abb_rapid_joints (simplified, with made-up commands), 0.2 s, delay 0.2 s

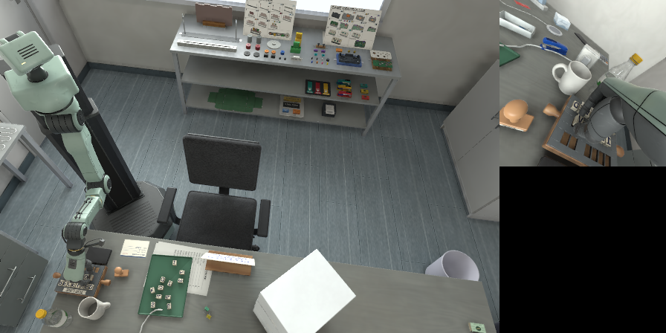R joints 27 6 117 -10 -88 15, 527 -246 69, 0 0 -100, 71 -70 0, 7, tips 20 38 148, 21 74 150, 8 54 76, -14 52 68. Torso joints 578. Base. Camera 1165 103 1500, -43 35 -84, 57 82 5
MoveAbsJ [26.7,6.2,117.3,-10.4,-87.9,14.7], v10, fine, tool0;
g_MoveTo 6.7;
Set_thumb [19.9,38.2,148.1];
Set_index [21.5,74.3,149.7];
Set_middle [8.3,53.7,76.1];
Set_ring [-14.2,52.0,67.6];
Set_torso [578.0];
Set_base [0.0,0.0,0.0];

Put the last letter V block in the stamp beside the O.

MoveAbsJ [26.6,5.6,116.3,-10.5,-86.3,15.1], v20, fine, tool0;
g_MoveTo 0.0;
Set_thumb [21.5,49.2,145.1];
Set_index [22.9,63.5,146.6];
Set_middle [8.2,52.9,76.7];
Set_ring [-13.7,51.4,67.9];
Set_base [0.1,0.0,0.0];
